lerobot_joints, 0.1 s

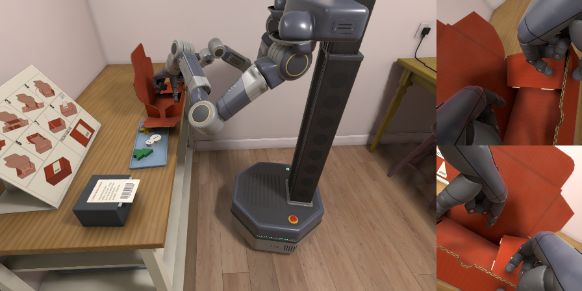R joints 40 29 -64 114 12 -72 31, 514 -80 823, 26 21 -94, 95 12 29, 14, tips 15 26 125, 15 67 126, 6 43 75, -10 41 66, -21 39 59. L joints 20 59 -64 93 35 -83 18, 549 30 833, 9 15 -98, -84 54 0, 72, tips 15 12 123, 15 -106 124, 7 -44 74, -10 -40 66, -21 -39 59. Torso joints 449. Base. Camera 177 931 1310, 13 -77 -63, -99 -15 -2
{"right_j1.pos": 39.9, "right_j2.pos": 28.8, "right_j3.pos": -63.9, "right_j4.pos": 114.4, "right_j5.pos": 11.9, "right_j6.pos": -72.1, "right_j7.pos": 31.3, "right_grip.pos": 15, "right_thumb_x.pos": 15.1, "right_thumb_y.pos": 26.1, "right_thumb_z.pos": 124.8, "right_index_x.pos": 14.7, "right_index_y.pos": 67.1, "right_index_z.pos": 125.8, "right_middle_x.pos": 5.9, "right_middle_y.pos": 43.4, "right_middle_z.pos": 74.6, "right_ring_x.pos": -9.7, "right_ring_y.pos": 40.6, "right_ring_z.pos": 66.0, "right_little_x.pos": -21.3, "right_little_y.pos": 39.1, "right_little_z.pos": 59.2, "left_j1.pos": 19.8, "left_j2.pos": 59.4, "left_j3.pos": -63.5, "left_j4.pos": 92.5, "left_j5.pos": 34.7, "left_j6.pos": -82.8, "left_j7.pos": 18.4, "left_grip.pos": 75, "left_thumb_x.pos": 14.8, "left_thumb_y.pos": 12.4, "left_thumb_z.pos": 122.9, "left_index_x.pos": 15.4, "left_index_y.pos": -106.0, "left_index_z.pos": 123.6, "left_middle_x.pos": 6.5, "left_middle_y.pos": -43.7, "left_middle_z.pos": 73.9, "left_ring_x.pos": -10.2, "left_ring_y.pos": -40.4, "left_ring_z.pos": 65.7, "left_little_x.pos": -21.1, "left_little_y.pos": -39.5, "left_little_z.pos": 59.3, "t1.pos": 449.0, "forward.pos": 0.0, "left.pos": 0.0, "turn_left.pos": 0.0}

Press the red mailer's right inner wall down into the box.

{"right_j1.pos": 39.7, "right_j2.pos": 29.1, "right_j3.pos": -63.7, "right_j4.pos": 114.3, "right_j5.pos": 12.1, "right_j6.pos": -72.2, "right_j7.pos": 31.4, "right_grip.pos": 15, "right_thumb_x.pos": 15.2, "right_thumb_y.pos": 26.7, "right_thumb_z.pos": 124.3, "right_index_x.pos": 14.6, "right_index_y.pos": 68.3, "right_index_z.pos": 125.4, "right_middle_x.pos": 5.7, "right_middle_y.pos": 43.4, "right_middle_z.pos": 74.7, "right_ring_x.pos": -9.7, "right_ring_y.pos": 40.6, "right_ring_z.pos": 66.2, "right_little_x.pos": -21.0, "right_little_y.pos": 39.1, "right_little_z.pos": 59.2, "left_j1.pos": 21.2, "left_j2.pos": 56.3, "left_j3.pos": -66.7, "left_j4.pos": 91.6, "left_j5.pos": 32.1, "left_j6.pos": -78.5, "left_j7.pos": 18.7, "left_grip.pos": 75, "left_thumb_x.pos": 14.8, "left_thumb_y.pos": 12.6, "left_thumb_z.pos": 123.1, "left_index_x.pos": 14.7, "left_index_y.pos": -105.2, "left_index_z.pos": 124.3, "left_middle_x.pos": 6.6, "left_middle_y.pos": -43.7, "left_middle_z.pos": 74.0, "left_ring_x.pos": -10.3, "left_ring_y.pos": -40.4, "left_ring_z.pos": 65.4, "left_little_x.pos": -21.4, "left_little_y.pos": -39.6, "left_little_z.pos": 58.8, "t1.pos": 447.9, "forward.pos": 0.0, "left.pos": 0.0, "turn_left.pos": 0.0}
